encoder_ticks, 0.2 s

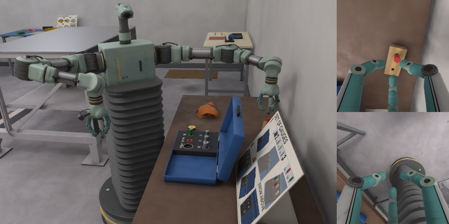R joints 109 52 -116 126 -113 90 44, 398 -247 133, 0 -1 -100, -100 0 0, 35, tips 0 -26 146, 23 13 147, -22 13 147. L joints 89 65 -94 55 -120 104 44, 493 613 111, 0 -1 -100, 6 100 -1, 35, tips 0 26 147, 22 -13 146, -22 -12 147. Torso joints 348. Base. Camera 1591 -391 735, -85 34 -40, 39 92 -4
3293,2645,731,3481,763,3068,2546,35,0,-26,146,23,13,147,-22,13,147,3065,2786,978,2669,684,3233,2543,35,0,26,147,22,-13,146,-22,-12,147,348,0,0,2048

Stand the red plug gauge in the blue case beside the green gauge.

3294,2646,731,3482,762,3068,2547,35,0,-26,146,23,13,147,-22,13,147,3042,2768,985,2617,697,3207,2519,35,0,25,147,22,-13,147,-22,-13,146,348,0,0,2048
